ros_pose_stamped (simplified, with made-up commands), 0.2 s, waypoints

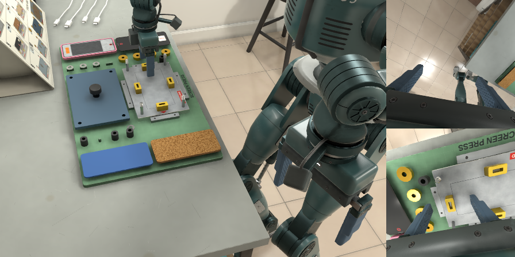R 319 -392 43, 0 0 -100, 31 95 0, 79. L 489 343 319, 0 0 -100, 0 -100 0, 110. Base. Camera 864 553 842, -44 -57 -70, -81 58 3
right_pose: {position: {x: 0.3187, y: -0.3919, z: 0.0426}, orientation: {x: 0.159, y: 0.987, z: 0.001, w: 0.002}}
right_gripper: {position: 0.0785}
left_pose: {position: {x: 0.4885, y: 0.3433, z: 0.3189}, orientation: {x: 1.000, y: 0.000, z: 0.000, w: 0.000}}
left_gripper: {position: 0.1100}
base: {forward: 0.0000, left: 0.0000, turn_left: 0.000}

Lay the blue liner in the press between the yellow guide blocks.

right_pose: {position: {x: 0.3184, y: -0.3921, z: 0.0426}, orientation: {x: 0.160, y: 0.987, z: 0.001, w: 0.001}}
right_gripper: {position: 0.0845}
